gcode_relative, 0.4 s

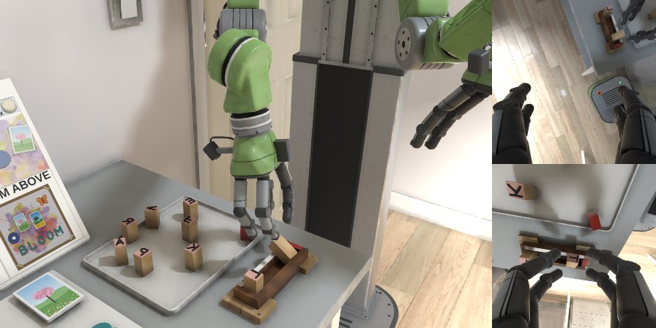R 458 69 74, 5 24 -97, -99 -8 -7, 38, tips 18 -27 147, 18 27 146, -18 27 147, -18 -27 147. L 364 323 209, 26 -14 -96, -47 -88 0, 126, tips 18 74 147, 18 -74 147, -18 -74 147, -18 74 147. Camera 1004 335 485, -78 -44 -45, -50 87 0

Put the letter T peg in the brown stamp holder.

T1 G91 G1 X-0.5 Y-0.3 Z-6.8 A2.0 B2.2 C-9.3 S38.1
T2 G91 G1 X0.0 Y-0.3 Z0.1
